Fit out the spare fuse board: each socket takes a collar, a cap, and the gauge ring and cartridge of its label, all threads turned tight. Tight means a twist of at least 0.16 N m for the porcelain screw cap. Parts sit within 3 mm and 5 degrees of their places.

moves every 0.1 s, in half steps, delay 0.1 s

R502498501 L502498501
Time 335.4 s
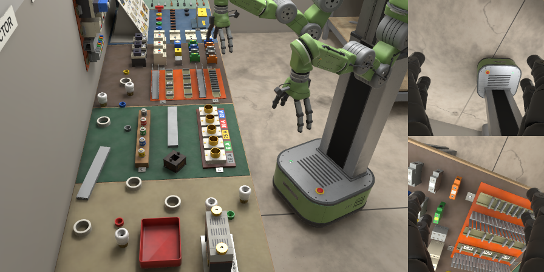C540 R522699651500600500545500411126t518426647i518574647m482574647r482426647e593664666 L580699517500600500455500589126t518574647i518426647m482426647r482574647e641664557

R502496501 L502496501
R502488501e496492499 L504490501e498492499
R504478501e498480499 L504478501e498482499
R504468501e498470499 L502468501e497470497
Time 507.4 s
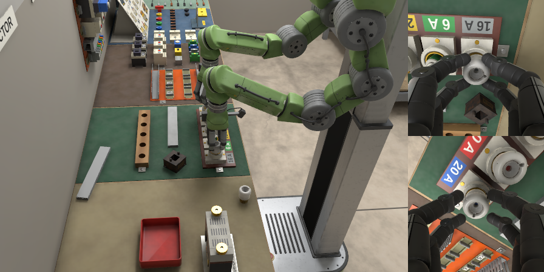C540 R510710556500600500444500417030t518477646i518523647m482523647r482477646e584659576 L515712493500600500493500400013t519514646i518485646m482485646r482516646e589666481

L500498500500520500500
hold
hold
hold
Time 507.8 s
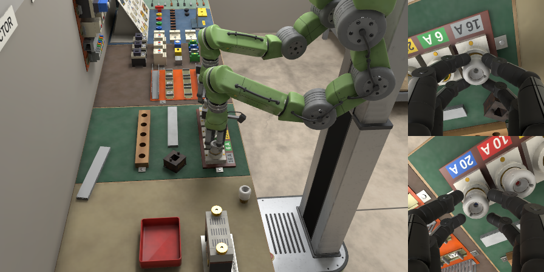C540 R510710556500600500460500408030t518477646i518523647m482523647r482477646e583660576 L515712493500600500477500403013t519514646i518485646m482485646r482516646e589666481

R502500500
R502502500
hold
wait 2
L500498500500514502500t499481491i500527486m500526487r500474487
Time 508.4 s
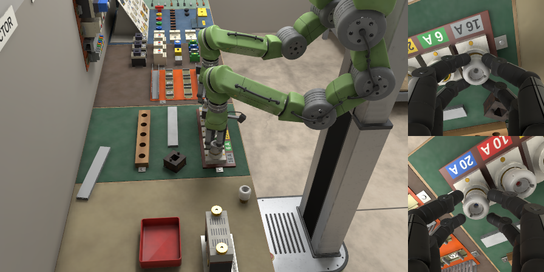C540 R510711556500600500460500408030t518477646i518523647m482523647r482477646e583660576 L515712493500600500477500403013t519514646i518485646m482485646r482516646e589666481

L500498500500530502500t499471483i500540474m500539475r500461475
L500498500500538500500t499469481i500543471m500542472r500459473
L500498500500538500500r500459473
L500498500500536500500i500542471
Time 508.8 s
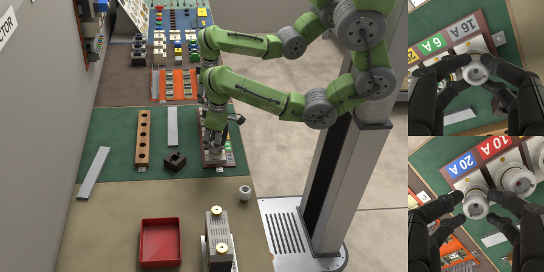C540 R510711556500600500460500408030t518477646i518523647m482523647r482477646e583660576 L515712493500600500456500410010t520512645i518486646m482487645r482514645e589665481

L500496500500536502500
L502496500500538502500
L500496500500538500500
L500498500500536500500
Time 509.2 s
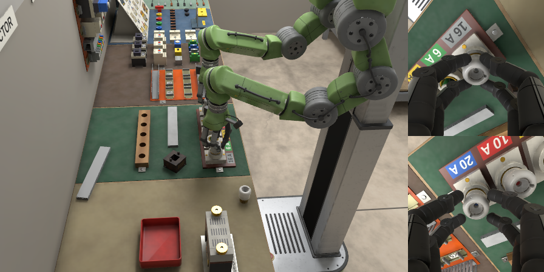C540 R510711556500600500460500408030t518477646i518523647m482523647r482477646e583660576 L515712493500600500433500426009t520511645i518486646m482488645r482514645e589664481

L500496500500536502500
L500496498500538502500t497472483i501543471m501539473r501461474
L500496498500536502500
L500496498498528502500
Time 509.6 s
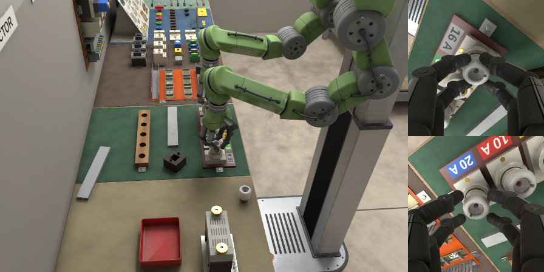C540 R510711556500600500460500408030t518477646i518523647m482523647r482477646e583660576 L515712493500600501415501447009t521511645i518486646m482488645r482513645e590663481

L500496498498518500500t497473484i501542471m501538474r501462475
L500496498500514500500
L500496498500514502500i501542472m501537475r501462475
L500496498500514502500i501542472m501537475r501462475
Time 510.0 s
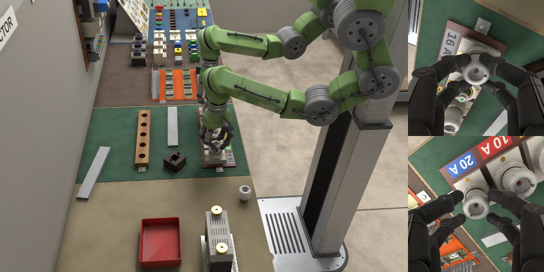C540 R509711557500600500460500408030t518477646i518523647m482523647r482477646e583660576 L515712493501600500409501459009t521511645i518486646m482488645r482513645e590662481

L500496498500512502500t496474484i501542472m501537475r501462475
L500496498500512502500i502541472m502537475r502463475
L500496498500514500500i502541472m502537475r502463475
L500496498500514500500i502542472m502537475r502462475
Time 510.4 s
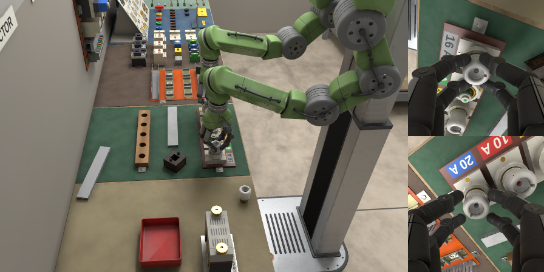C540 R510711557500600500460500408030t518477646i518523647m482523647r482477646e583660576 L515712493500600500406500467009t521511645i518486646m482488645r482513645e590662481

L500496498500514502500i502542471m502537475r502462475
L500496498500514502500i502542471m502537475r502462475
L502498500500496500500i502542471m502537475r502462475
Li502542471m502536475r502462475
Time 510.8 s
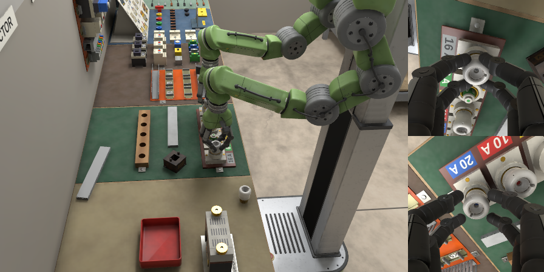C540 R510711557500600500460500408030t518477646i518523647m482523647r482477646e583660576 L515712493500600500403500474009t521511645i518486646m482489645r482513645e590662481

Li502542471m502536475r502462475
Li502541472m502537475r502462475
Li502541472m502537475r502462475
R502498500500476500500 L502498498500502500500t498486493i501523489m501520490r501479490
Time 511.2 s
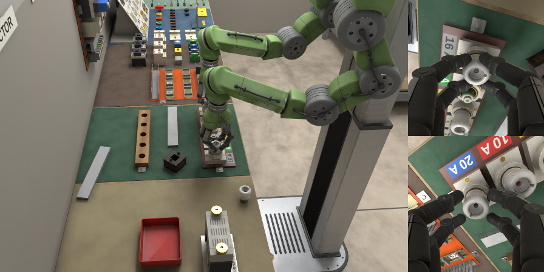C540 R510711556500600500460500408030t518477646i518523647m482523647r482477646e583660576 L515712493501600500404501470009t521511645i518486646m482489645r482513645e590662481

R502498500500434500500 L502498498500508500500t500499500i500501500m500501500r500499500
R502500500500402500500 L502498498500512500500t500501500i500499500m500499500r500501500
R502500498500394500500 L502498498500510500500t499502500m500499500r500501500
R502498498500392500500 L502500498500506500500t499502499i500500499m500498499r500501499
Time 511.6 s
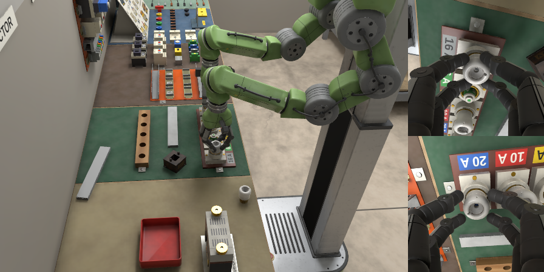C540 R510711557500600500521500402030t518477646i518523647m482523647r482477646e583662576 L515712493501600500403501476013t522512645i518483646m482488646r482516646e589662481

R502498498500392500500 L502500498500504500500t499503500i500499500m500497500r500501500
R502498500500392500500 L502498498500478500500t498510501i500493500m500489501r500508501
R502498500500392500500 L502496498500434500500t497512501i500492500m500486501r500510501
R502500500500392500500 L504496498500426500500t497512501i500492500m500486501r500508501
